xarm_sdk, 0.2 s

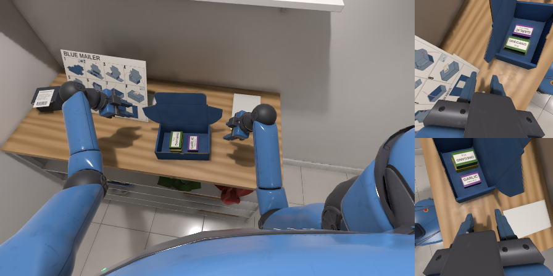R 511 -215 171, 40 30 -87, 86 -44 25, 49. L 697 162 201, 24 -51 -82, -95 6 -31, 34. Base. Camera 95 -17 861, 50 -13 -85, -25 -97 0
right.set_servo_cartesian([511.0, -215.1, 170.5, 163.9, -25.7, 69.8])
right.set_gripper_position(444)
left.set_servo_cartesian([697.3, 162.5, 201.5, -159.1, -28.2, -103.7])
left.set_gripper_position(307)
base.move(0.0, 0.0, 0.0)

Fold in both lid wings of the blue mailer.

right.set_servo_cartesian([557.5, -237.7, 175.2, 162.8, -24.3, 77.8])
right.set_gripper_position(417)
left.set_servo_cartesian([712.6, 148.1, 183.5, -161.6, -24.3, -112.1])
base.move(0.1, -0.1, 0.0)
